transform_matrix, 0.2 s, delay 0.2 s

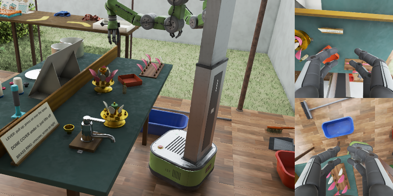R 401 -378 208, -1 0 -100, -98 -19 1, 16, tips 18 -16 146, 18 16 146, -18 17 147, -18 -16 146. L 537 245 244, -9 -3 -100, 41 -91 -1, 42, tips 18 34 147, 18 -24 147, -18 -24 147, -18 23 147. Base. Camera -817 1777 796, 50 -75 -43, -81 -58 6
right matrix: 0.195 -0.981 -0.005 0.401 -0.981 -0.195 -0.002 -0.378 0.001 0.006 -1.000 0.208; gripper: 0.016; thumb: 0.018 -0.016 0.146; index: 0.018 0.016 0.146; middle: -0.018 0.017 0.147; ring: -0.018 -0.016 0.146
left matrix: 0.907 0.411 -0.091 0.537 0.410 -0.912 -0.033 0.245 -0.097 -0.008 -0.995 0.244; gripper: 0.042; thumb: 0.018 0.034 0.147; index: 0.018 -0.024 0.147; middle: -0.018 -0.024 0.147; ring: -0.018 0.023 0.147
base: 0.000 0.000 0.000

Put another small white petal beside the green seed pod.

left matrix: 0.984 0.121 -0.133 0.537 0.113 -0.992 -0.063 0.171 -0.139 0.046 -0.989 0.225; gripper: 0.016; thumb: 0.018 0.021 0.145; index: 0.018 -0.010 0.144; middle: -0.018 -0.010 0.144; ring: -0.018 0.011 0.144
